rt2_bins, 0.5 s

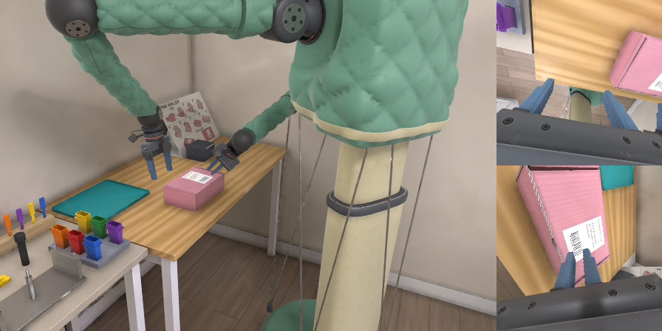R 457 290 132, 55 38 -75, 61 42 67, 14. L 355 537 212, -14 -10 -98, 57 -82 0, 80. Base. Camera -906 921 798, 79 -47 -39, -50 -87 3

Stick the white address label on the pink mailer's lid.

0 143 139 129 88 183 123 216 128 128 128 128 128 128 69 128 128 128
